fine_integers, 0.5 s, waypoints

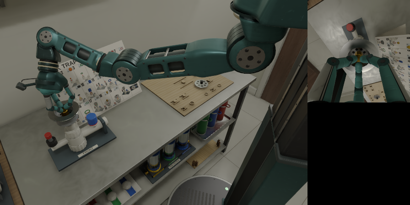R 658 81 246, -1 -1 -100, 5 -100 1, 8, tips 0 -13 150, 11 6 149, -10 6 149. Base. Camera 171 529 783, 21 -70 -68, -96 -27 -2
65791,8126,24605,31346,748,-100,838,0,-1306,15022,1082,625,14918,-1032,595,14934,0,0,0

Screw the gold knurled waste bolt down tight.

65791,8143,23281,30753,-6174,-42,277,0,-1099,15036,791,399,14837,-827,420,14883,-6,0,5
